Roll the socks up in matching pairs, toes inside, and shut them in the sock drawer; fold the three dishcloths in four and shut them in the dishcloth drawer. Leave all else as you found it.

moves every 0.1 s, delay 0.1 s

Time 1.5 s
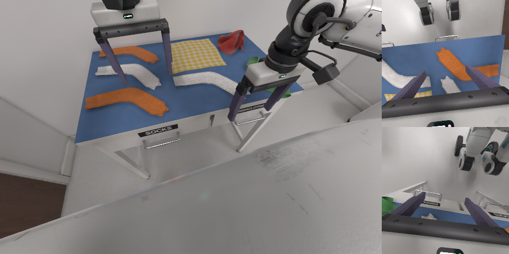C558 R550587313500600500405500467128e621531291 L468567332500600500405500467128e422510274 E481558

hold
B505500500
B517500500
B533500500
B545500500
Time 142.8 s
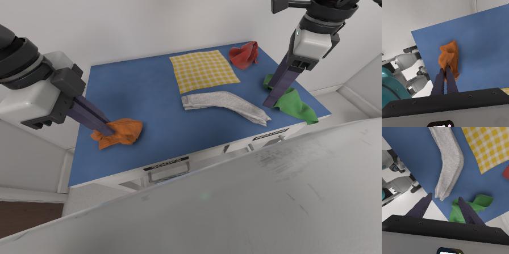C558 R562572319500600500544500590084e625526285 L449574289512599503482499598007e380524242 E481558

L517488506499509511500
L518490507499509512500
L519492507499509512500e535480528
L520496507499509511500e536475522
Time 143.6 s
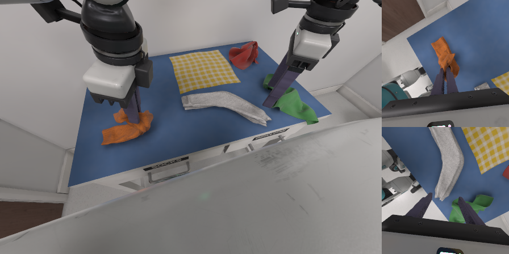C558 R562572319500600500544500590084e625526285 L467571295476597503511500599007e410505266 E481558

L520515507502509509500e536499514
L516512505502507507500
L509506503
L503502501
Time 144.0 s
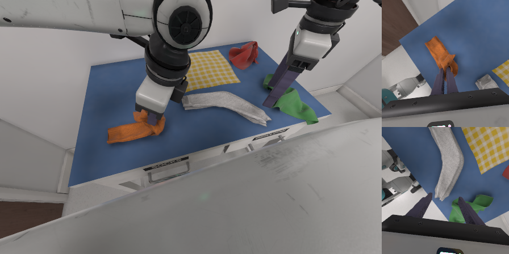C558 R562572319500600500544500590084e625526285 L475577298463593508522500598007e427503273 E481558

hold
L500500500500501500500
hold
hold
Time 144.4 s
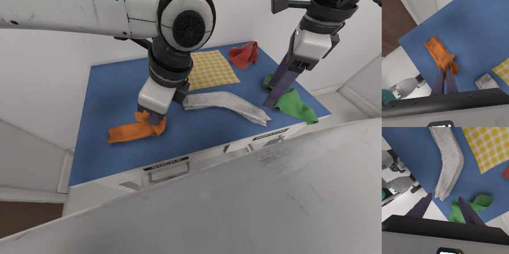C558 R562572319500600500543500590084e625526285 L475577298464593509523500597007e428504273 E481558

hold
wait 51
L503505500
L505509501
L506510501
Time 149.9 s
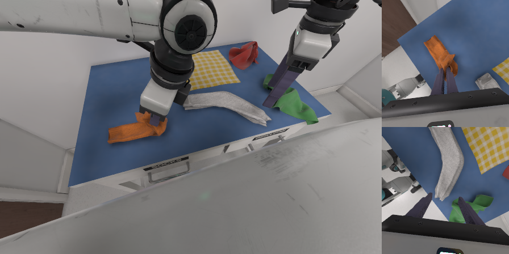C558 R562572319500600500544500590084e625526285 L476578298464593509523500597007e428504273 E481558

L505509500500500500540
L503506500500500500540
L501502500500500500540
L500500500500500500540
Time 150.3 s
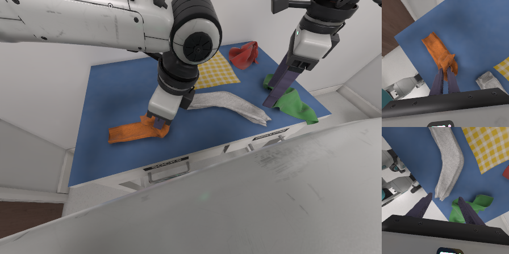C558 R562572319500600500544500590084e625526285 L478582298463593508523500597023e431506275 E481558

L500499500500500500540
L500499500500500499532
L500500500
L500500500500500500500
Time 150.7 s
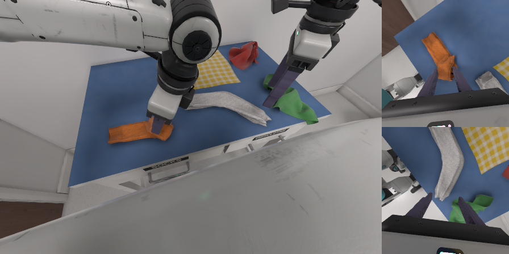C558 R562572319500600500544500590084e625526285 L478582298464593508522500597054e430506275 E481558

L500500500
hold
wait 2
L499493500499499498500
L498486499499498495500
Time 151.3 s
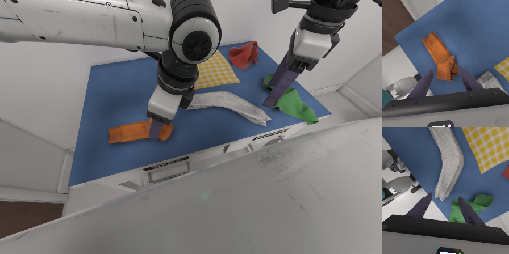C558 R562572319500600500544500590084e625526285 L478582298464593508522500597079e430506275 E481558

L497482499499498493500
L496480499499497493500
L496483499498496492500
L495489499498496491500
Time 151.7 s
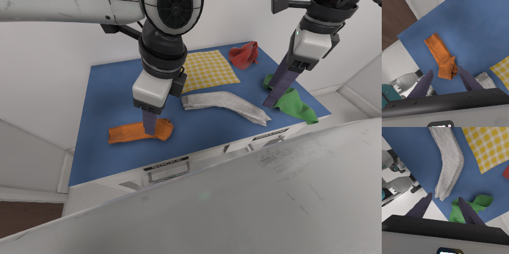C558 R562572319500600500544500590084e625526285 L476574298472596506519499598079e424504272 E481558

L493495499499496491500
L491499498499496490500e473504489
L488501498499495488500
L485501499500495487500
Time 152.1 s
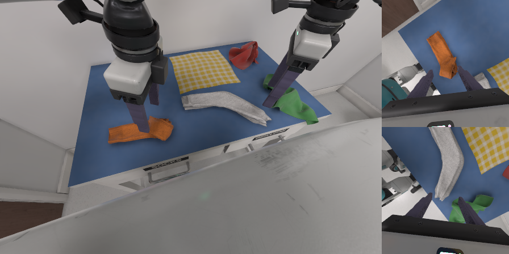C558 R562572319499600500544500590084e625526285 L473571297487599503513499599079e413505268 E481558

L483501499500494486500
L482502499499494486500
L480503499499494485500
L480502499500494485500
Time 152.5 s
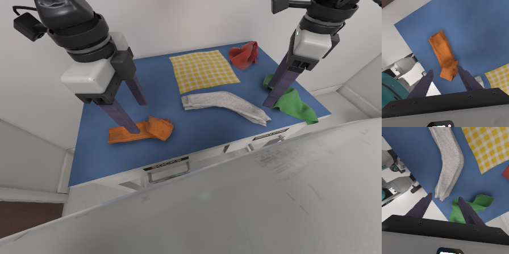C558 R562572319499600500544500590084e625526285 L466572297508600502503498600079e396512259 E481558

L480502499500494485500
L481502499499494485500
L483503498499494486500
L485504499500494486503
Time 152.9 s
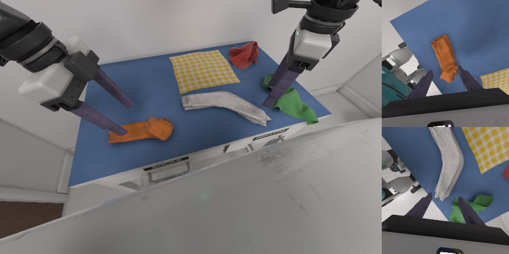C558 R562572319499600500544500590084e625526285 L458572296528596504495498600079e381522244 E481558

L487506498501495486500
L487508498502495486500
L488512498502495485500
L489514498502496485500e490516467
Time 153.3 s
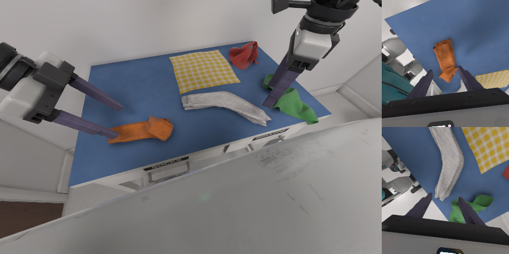C558 R562572319499600500544500590084e625526285 L451575296551586509485499599082e373531230 E481558

L489515499503496486500e493513470
L490515499503496487503e495511473
L492513498502497489500e497510479
L494509499501497492500
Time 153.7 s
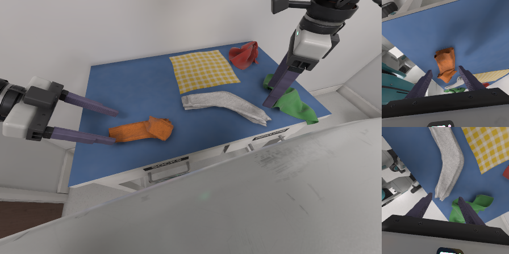C558 R562572319499600500544500590084e625526285 L447581295566574515479499598085e370537216 E481558

L497505500
L499501500500500499500
hold
hold
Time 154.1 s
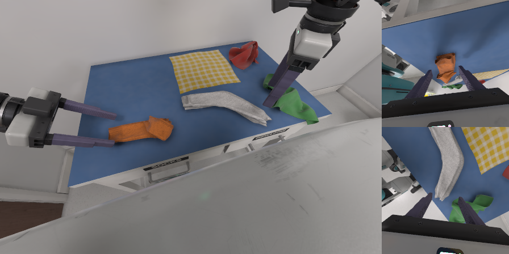C558 R562572319500600500544500590084e625526285 L444584295572567518476500597085e370539212 E481558

L499509501500499500500
L498518502500499500496
L498519503500499500500
L499515503500499500500
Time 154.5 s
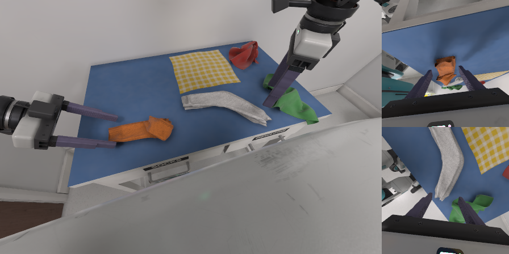C558 R562572319500600500544500590084e625526285 L444587295572567518475500597085e370540212 E481558

L499509501
hold
hold
L500500500500499500497
